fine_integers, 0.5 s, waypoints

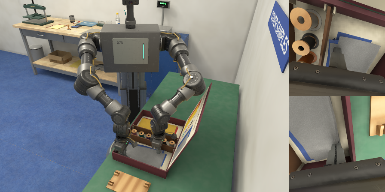R 537 -42 829, 0 1 -100, 91 -41 0, 2. L 514 158 820, 1 3 -100, 92 -39 0, 0. Base. Camera 1319 53 1752, -83 2 -56, 2 100 0
53688,-4176,82861,-26355,-16988,-35,220,51382,15815,82047,-26096,-17195,-428,0,0,0,0

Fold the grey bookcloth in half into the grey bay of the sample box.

53727,-4199,82729,-26366,-16987,-27,450,51886,16211,81933,-26210,-16920,-472,0,0,0,6
